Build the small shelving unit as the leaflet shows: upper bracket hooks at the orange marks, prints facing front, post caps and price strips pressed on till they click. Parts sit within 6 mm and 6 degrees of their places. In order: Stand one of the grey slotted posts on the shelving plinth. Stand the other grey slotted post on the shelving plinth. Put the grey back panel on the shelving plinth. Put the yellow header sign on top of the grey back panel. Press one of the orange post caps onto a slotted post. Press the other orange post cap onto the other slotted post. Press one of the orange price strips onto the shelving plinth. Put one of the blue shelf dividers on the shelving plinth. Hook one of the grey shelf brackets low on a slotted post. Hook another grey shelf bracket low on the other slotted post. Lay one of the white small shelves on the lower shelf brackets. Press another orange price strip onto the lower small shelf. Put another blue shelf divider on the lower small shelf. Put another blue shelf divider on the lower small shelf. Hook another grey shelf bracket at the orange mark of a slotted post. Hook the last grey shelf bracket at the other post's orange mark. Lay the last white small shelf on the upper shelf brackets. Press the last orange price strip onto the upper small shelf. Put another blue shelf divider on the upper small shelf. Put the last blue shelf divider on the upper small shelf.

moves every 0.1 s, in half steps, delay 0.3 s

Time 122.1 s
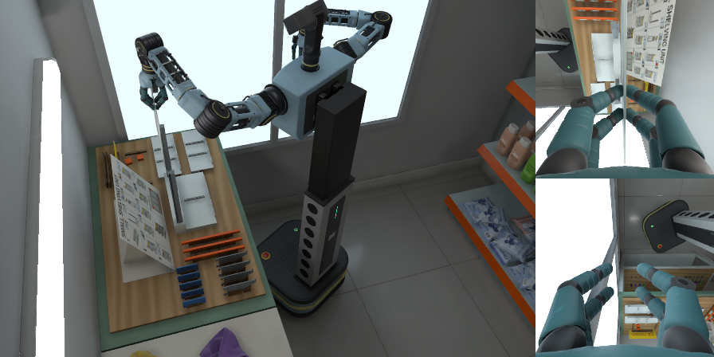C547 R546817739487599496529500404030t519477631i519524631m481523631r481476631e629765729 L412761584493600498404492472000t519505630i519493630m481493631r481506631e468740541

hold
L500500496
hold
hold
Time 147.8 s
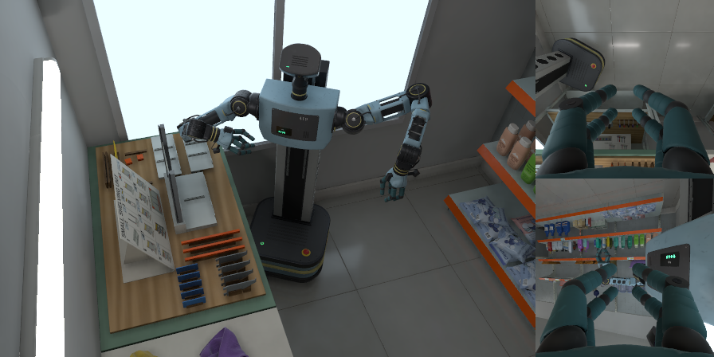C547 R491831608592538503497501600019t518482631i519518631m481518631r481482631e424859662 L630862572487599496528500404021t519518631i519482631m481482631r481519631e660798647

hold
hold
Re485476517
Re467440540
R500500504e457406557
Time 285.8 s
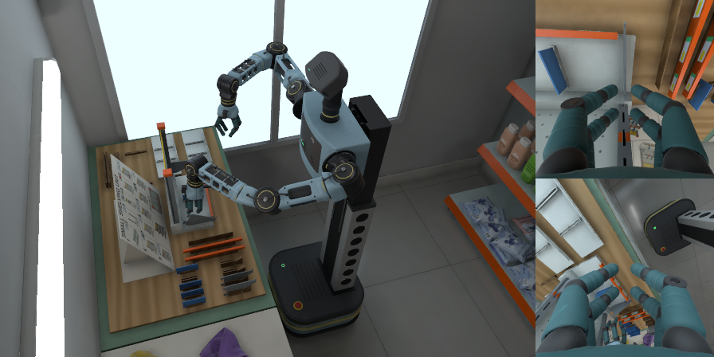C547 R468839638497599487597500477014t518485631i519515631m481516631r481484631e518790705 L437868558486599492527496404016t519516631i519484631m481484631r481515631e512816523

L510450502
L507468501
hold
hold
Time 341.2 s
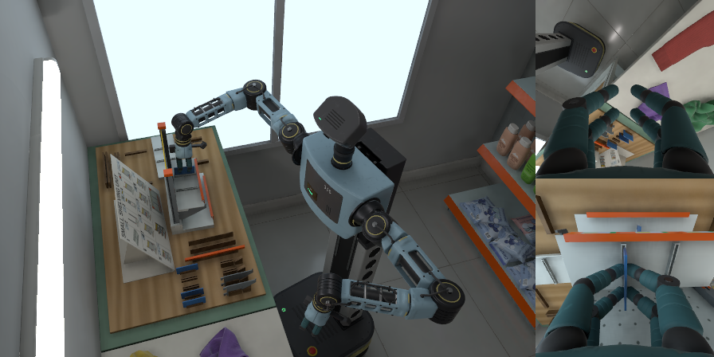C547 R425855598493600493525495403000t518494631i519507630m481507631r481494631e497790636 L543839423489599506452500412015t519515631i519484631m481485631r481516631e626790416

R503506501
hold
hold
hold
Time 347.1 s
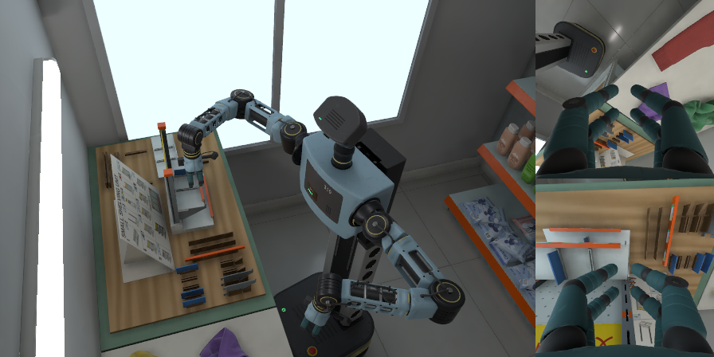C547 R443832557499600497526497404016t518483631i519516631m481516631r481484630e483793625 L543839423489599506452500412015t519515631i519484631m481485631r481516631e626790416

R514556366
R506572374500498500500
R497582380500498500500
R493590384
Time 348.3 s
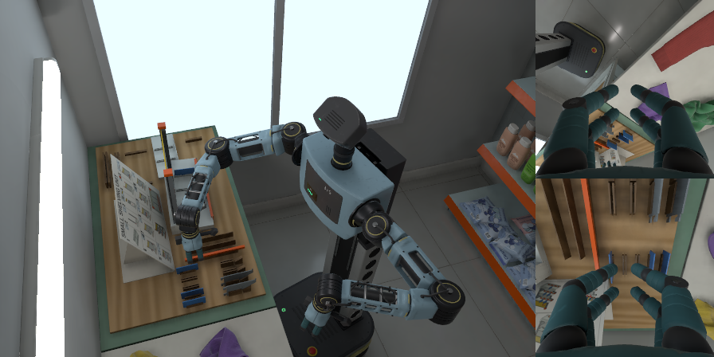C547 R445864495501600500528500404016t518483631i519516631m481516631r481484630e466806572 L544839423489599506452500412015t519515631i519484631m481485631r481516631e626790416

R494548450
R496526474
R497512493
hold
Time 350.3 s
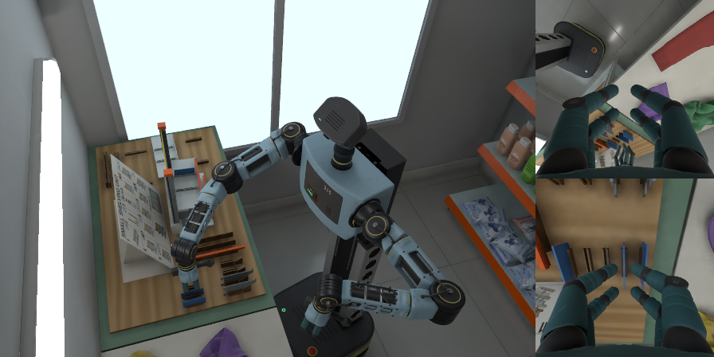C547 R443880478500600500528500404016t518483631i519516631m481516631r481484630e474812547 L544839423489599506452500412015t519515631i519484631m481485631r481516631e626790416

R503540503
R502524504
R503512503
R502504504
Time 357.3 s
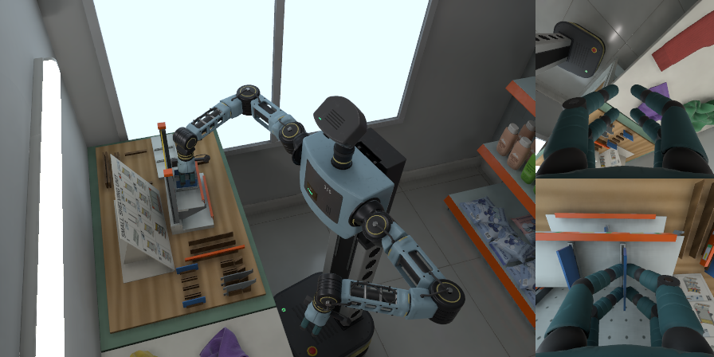C547 R430853578493600497526499403000t518494630i519507630m481506630r481493630e491793632 L543839423489599506452500412015t519515631i519484631m481485631r481516631e626790416

R501508502
R503506501
R503506501
hold
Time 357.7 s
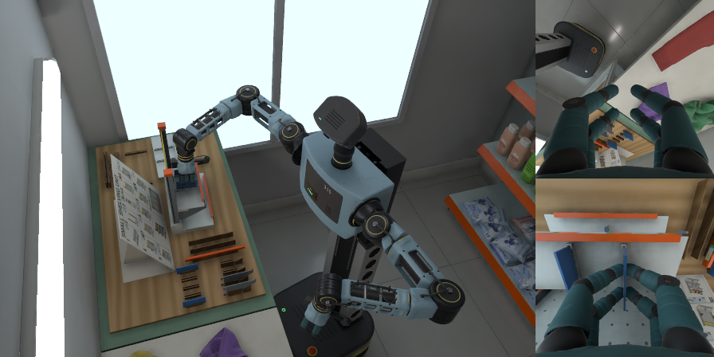C547 R430855579493600497526499403000t518494630i519507630m481506630r481493630e490793632 L543839423489599506452500412015t519515631i519484631m481485631r481516631e626790416

hold
hold
R503498501
R503494501
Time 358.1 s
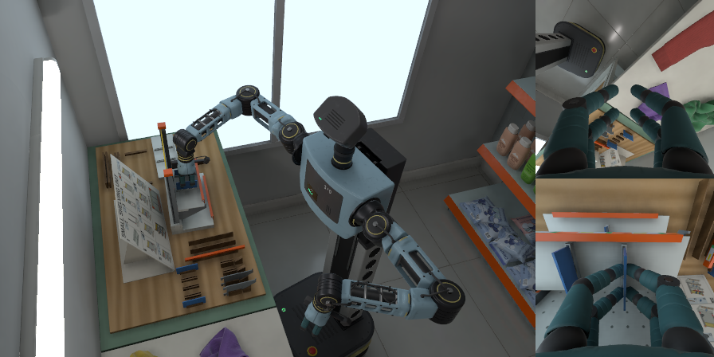C547 R430855579493600497526499403000t518494630i519507630m481506630r481493630e490793632 L544839423489599506452500412015t519515631i519484631m481485631r481516631e626790416

R501492502
hold
R501496502
R501498502
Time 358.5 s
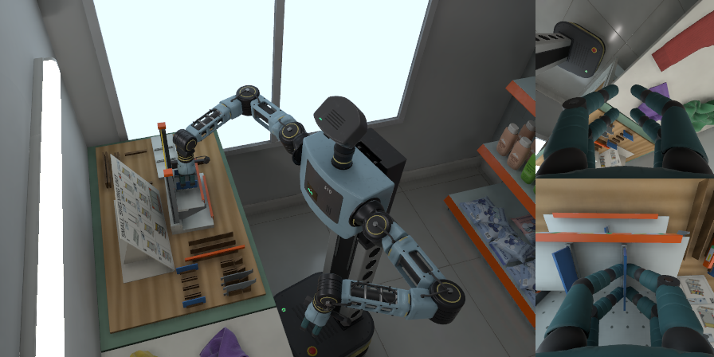C547 R430855579493600497526499403000t518494630i519507630m481506630r481493630e490793631 L544839423489599506452500412015t519515631i519484631m481485631r481516631e626790416

R501502502
R503504501
R503506501
R503506501
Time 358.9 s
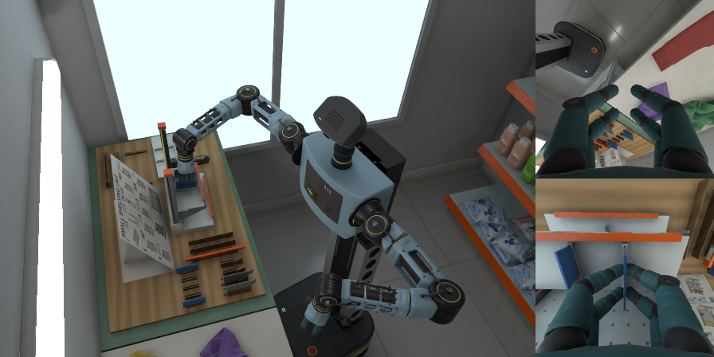C547 R430855579493600497526499403000t518494630i519507630m481506630r481493630e491793632 L544839423489599506452500412015t519515631i519484631m481485631r481516631e626790416

hold
hold
hold
R503504501
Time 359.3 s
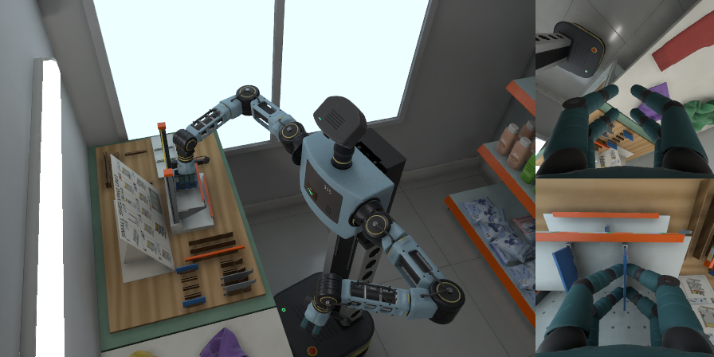C547 R430856579493600497526499403000t518494630i519507630m481506630r481493630e491793632 L543839423489599506452500412015t519515631i519484631m481485631r481516631e626790416

R503510501
R502514499502500495500
R500514500502500490500
hold
hold
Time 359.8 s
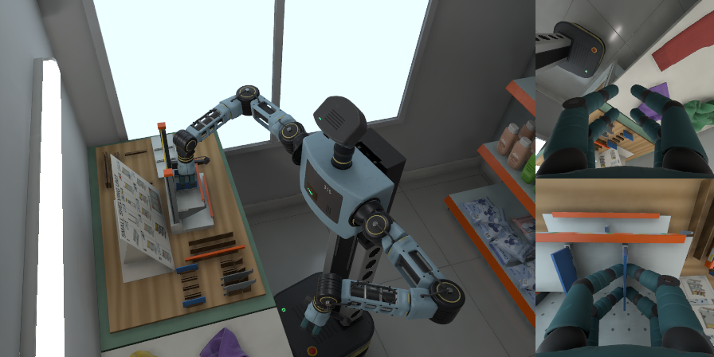C547 R430857579493600497526499403000t518494630i519507630m481506630r481493630e490793632 L544839423489599506452500412015t519515631i519484631m481485631r481516631e626790416

Rt500513494i500477486
hold
hold
Rt500507497i500488494m500487494r500512494
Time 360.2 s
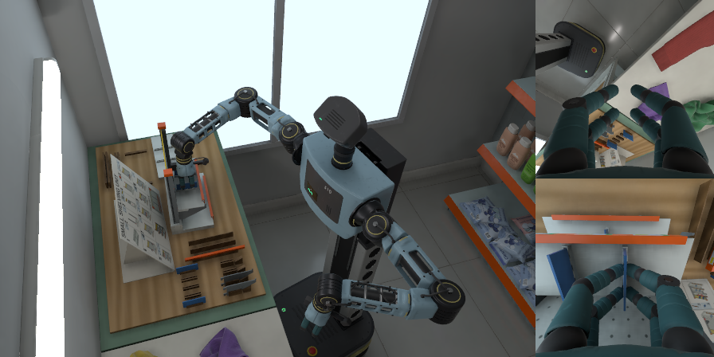C547 R430858579497600498526499403000t518494630i519507630m481506630r481493630e489794630 L544839423489599506452500412015t519515631i519484631m481485631r481516631e626790416

Rt500501500i500501500m500501500r500501500
Rt500498500i500502500m500502500r500498500
Rt500496500i500504500m500504500r500496500
Rt500492500i500507500m500507500r500492500
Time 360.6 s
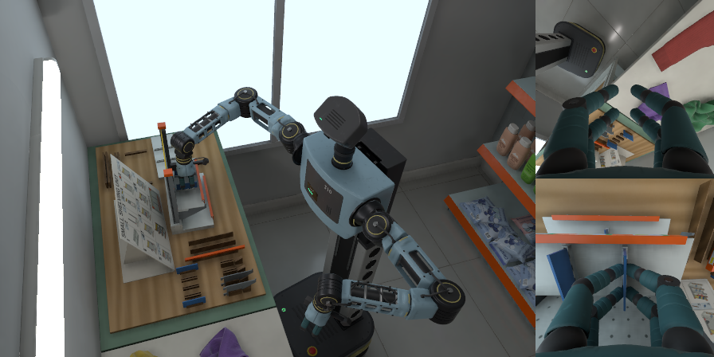C547 R430858579497600498526499403000t518493630i519507630m481506631r481493630e489794630 L544839423489599506452500412015t519515631i519484631m481485631r481516631e626790416

Rt500492500i500508500m500508500r500491500
Ri500505500m500506500r500495500
Rm500503500r500498500
R503486501i500500501r500500501
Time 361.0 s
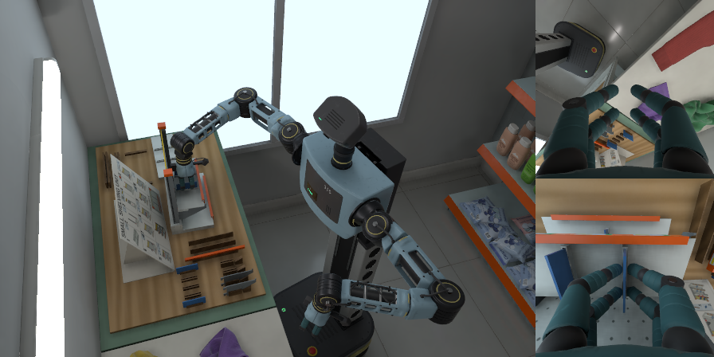C547 R430859579498600498526499403008t518488631i519513630m481512631r481488630e489794630 L543839423489599506452500412015t519515631i519484631m481485631r481516631e626790416

R503466501
R503448501
R503440501
R504450500t500500501
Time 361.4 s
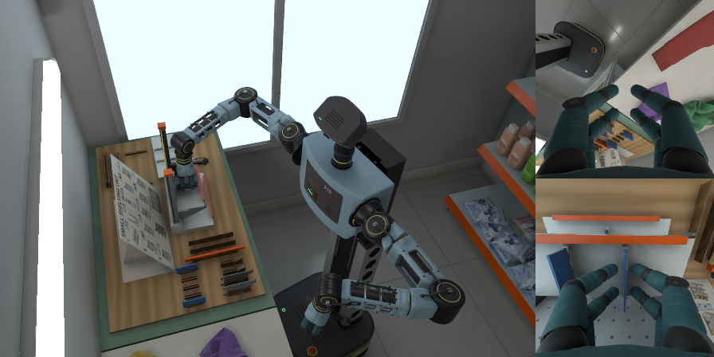C547 R430858579497600498526499403016t518484631i519516631m481516631r481484631e489794630 L544839423489599506452500412015t519515631i519484631m481485631r481516631e626790416

R504468500
hold
hold
hold
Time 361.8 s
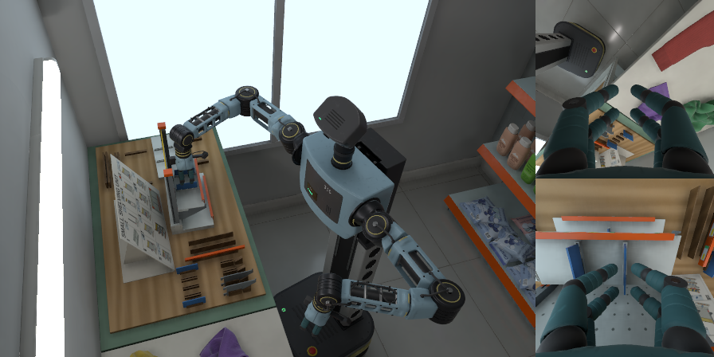C547 R430849579497600498526499403016t518483631i519516631m481516631r481484631e489793631 L544839423489599506452500412015t519515631i519484631m481485631r481516631e626790416

hold
R515492485
R534484466499498503500
R554478443500498504500
R572474424499498507500
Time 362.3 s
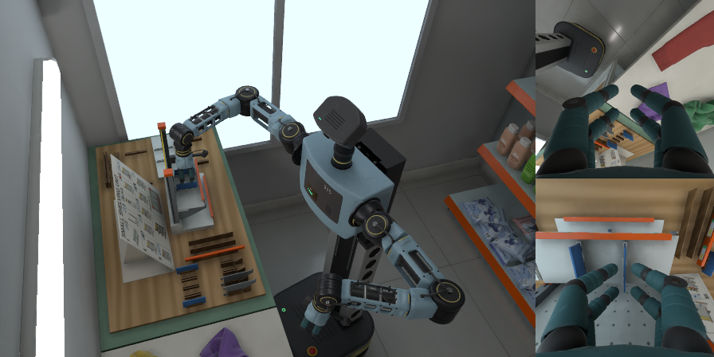C547 R430848579497600498526499403016t518484631i519516631m481516631r481484631e489793631 L543839423489599506452500412015t519515631i519484631m481485631r481516631e626790416

R581478410499498507500
R587484401498498505500t500501500
R584496395498498505500e464510470
R581508393e454514457
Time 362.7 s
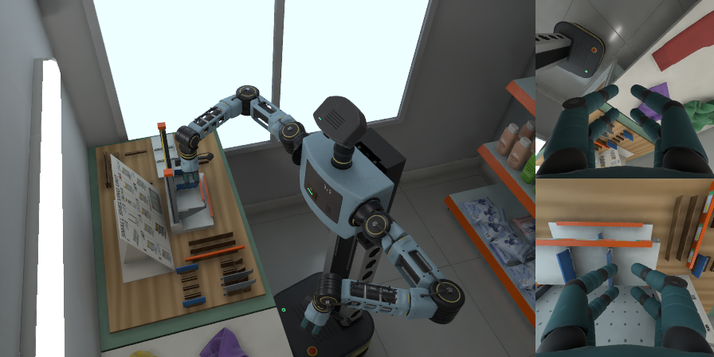C547 R437845572495600498527499404016t518484631i519516631m481516631r481484631e490792631 L543839423489599506452500412015t519515631i519484631m481485631r481516631e626790416

R577520390497500503500e446518444
R576530390497500503500
R569538391497498503500
R565546391499498503500
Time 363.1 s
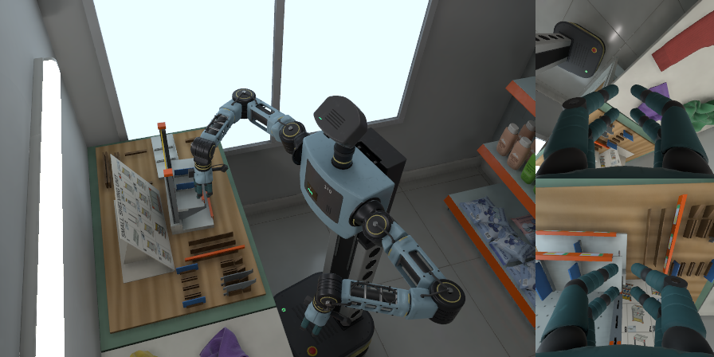C547 R450844555491600497527500404015t518484631i519516631m481516631r481484631e485794627 L544839423489599506452500412015t519515631i519484631m481485631r481516631e626790416

R563552391499498503500
R561556392497500503500
R561558392497500503500
R559558393
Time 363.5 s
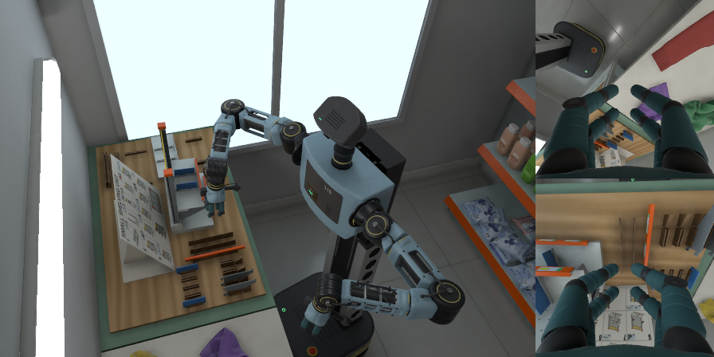C547 R461850537489599497528500404015t518485631i519516631m481516631r481484631e475799614 L544839423489599506452500412015t519515631i519484631m481485631r481516631e626790416

R559558393497498503500e479540383
R557558394
R556556396497498503500
R552552402
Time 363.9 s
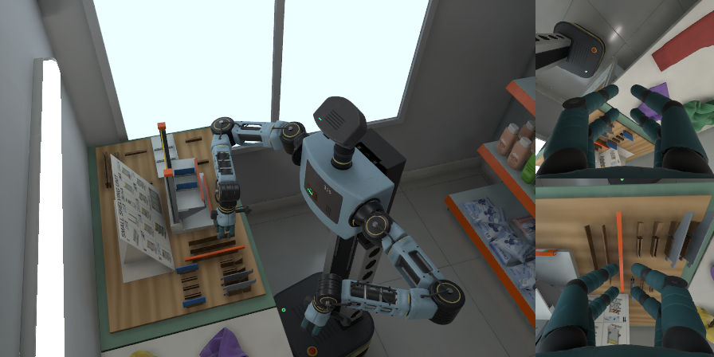C547 R471859519488599497528501404015t518485631i519516631m481516631r481484631e468807596 L544839423489599506452500412015t519515631i519484631m481485631r481516631e626790416

R544544419497500503500
R535534440
R522520465
hold
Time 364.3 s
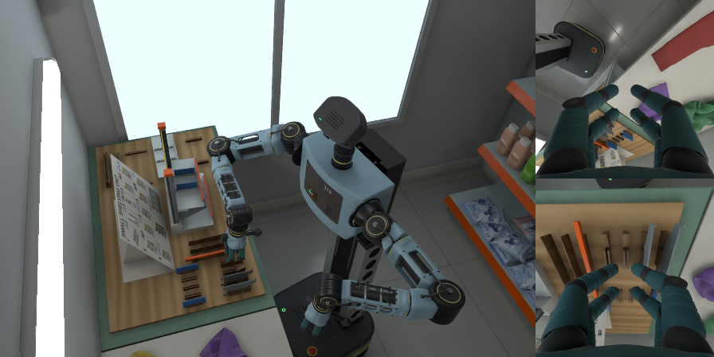C547 R480869501486599497528501404015t518485631i519516631m481516631r481484631e467813577 L544839423489599506452500412015t519515631i519484631m481485631r481516631e626790416

hold
hold
hold
hold
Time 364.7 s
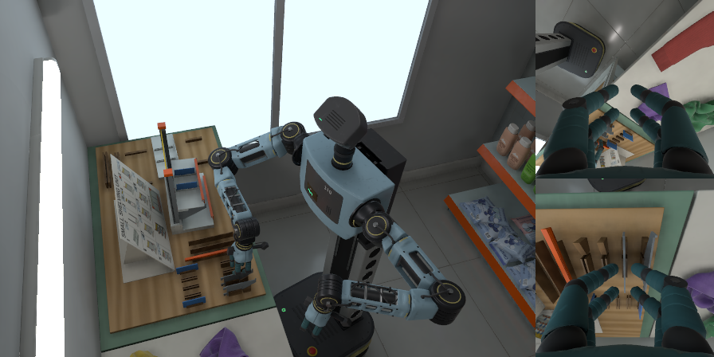C547 R485873493485599496528500404015t518485631i519516631m481516631r481484631e469816568 L544839423489599506452500412015t519515631i519484631m481485631r481516631e626790416

hold
hold
R500500504
R498500505
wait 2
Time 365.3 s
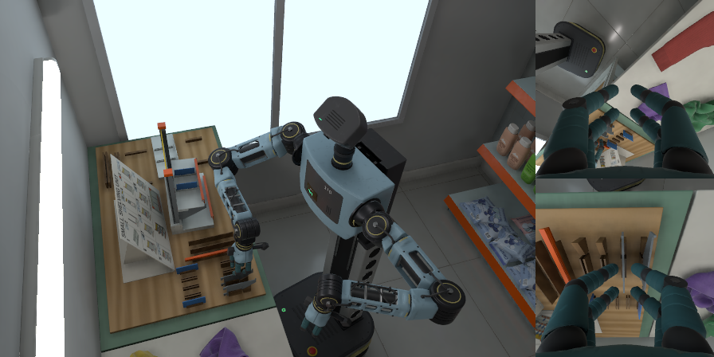C547 R485873493485599496528500404015t518485631i519516631m481516631r481484631e469816568 L544839423489599506452500412015t519515631i519484631m481485631r481516631e626790416

hold
R499514503
R499530503
R496542502
R496548502500498500500
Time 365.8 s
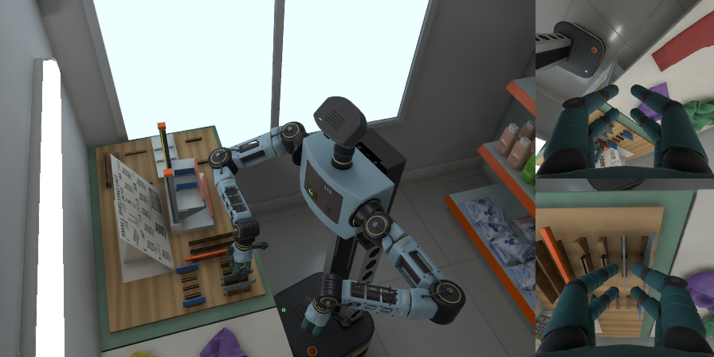C547 R484873493485599496528500404015t518485631i519516631m481516631r481484631e469816569 L544839423489599506452500412015t519515631i519484631m481485631r481516631e626790416

R494546502
R496540502
R497526503
hold
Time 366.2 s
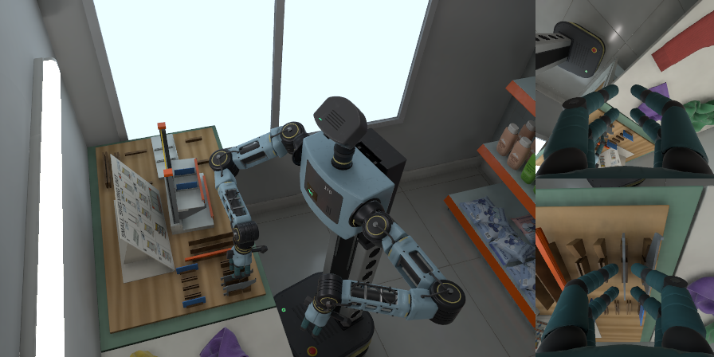C547 R484879493485599496528500404015t518485631i519516631m481516631r481484631e470818569 L544839423489599506452500412015t519515631i519484631m481485631r481516631e626790416

hold
Rt500506500i500494500m500495500r500505500
hold
R501500502t500506500r500505500
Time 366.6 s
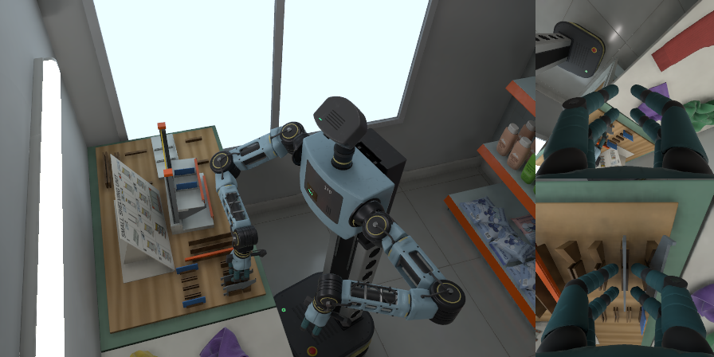C547 R483884493485599496529500404015t518485631i519516631m481516631r481484631e471820569 L544839423489599506452500412015t519515631i519484631m481485631r481516631e626790416

Rt500506500i500494500m500495500r500505500
Rt500506500i500494500m500495500r500505500
Ri500494500r500505500
Rt500501499i500499499m500495500r500505500
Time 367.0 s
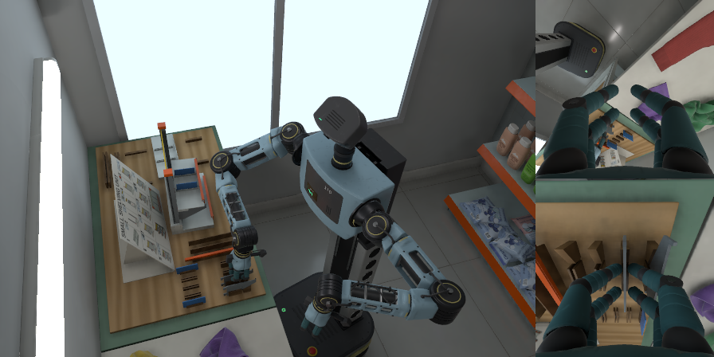C547 R483884493485599496529500404005t518490632i519511631m481512631r481488631e471820569 L544839423489599506452500412015t519515631i519484631m481485631r481516631e626790416

Rt500507497i500491496m500493497r500507497
Rt500515492i500479489m500482490r500518490
Rt500521488i500470481m500473482r500528482
Rt500522487i500468479m500471481r500529481
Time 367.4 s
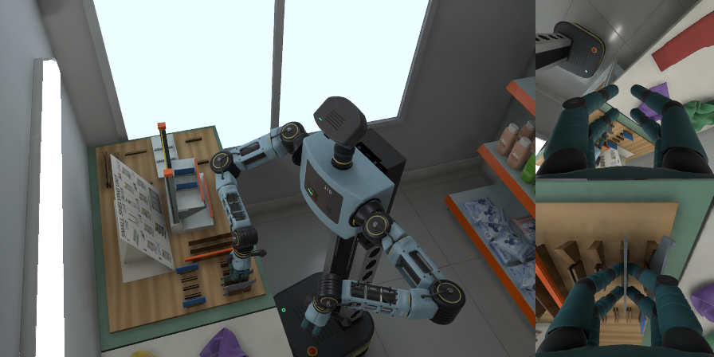C547 R483884493485599496529500404000t518493632i519509632m481509632r481492632e471820569 L544839423489599506452500412015t519515631i519484631m481485631r481516631e626790416

Rr500528481
R501496502
R501482502
R501466502
R501452502
R501444502e488474498
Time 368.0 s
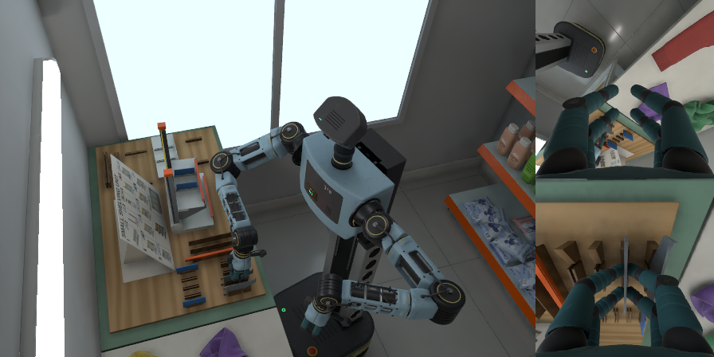C547 R483884493485599496529500404000t518495631i519508631m481507631r481494631e471820569 L544839423489599506452500412015t519515631i519484631m481485631r481516631e626790416

R499446503
R501454502
R502468504
hold
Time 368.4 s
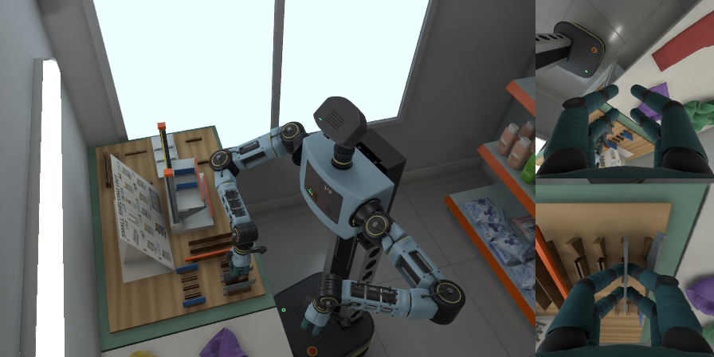C547 R483878493485599496529500404000t518495631i519508631m481507631r481494631e470818569 L544839423489599506452500412015t519515631i519484631m481485631r481516631e626790416

hold
hold
hold
R493488525
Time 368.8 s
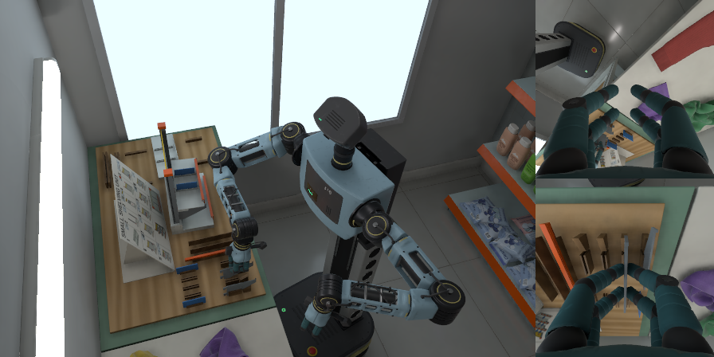C547 R483872493485599496529500404000t518495631i519508631m481507631r481494631e469815569 L544839423489599506452500412015t519515631i519484631m481485631r481516631e626790416

R484476550
R471460581
R464448606500502500500
R459440621
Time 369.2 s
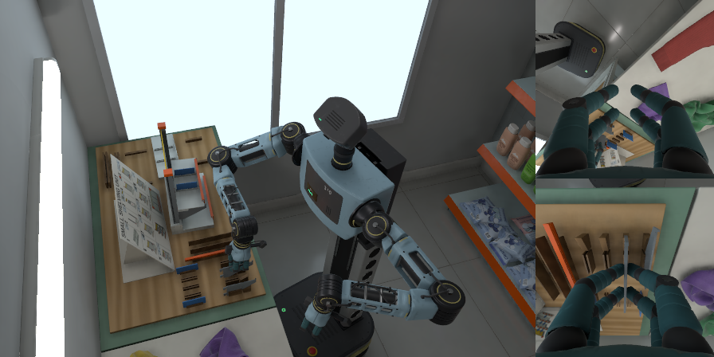C547 R482871495485599496529500404000t518495631i519508631m481507631r481494631e468815570 L544839423489599506452500412015t519515631i519484631m481485631r481516631e626790416

R457436626
R456436629
R457436631
R457436631
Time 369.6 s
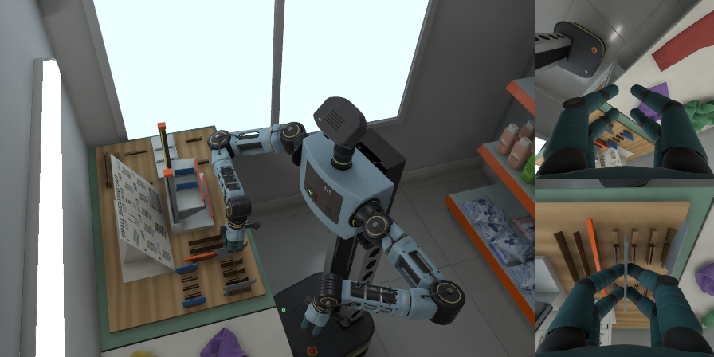C547 R477863511485599495528499404000t518495631i519508631m481507631r481494631e467810586 L544839423489599506452500412015t519515631i519484631m481485631r481516631e626790416

R457436631
R455438631t500520488m500472481
R455440631
R454444634502502499500
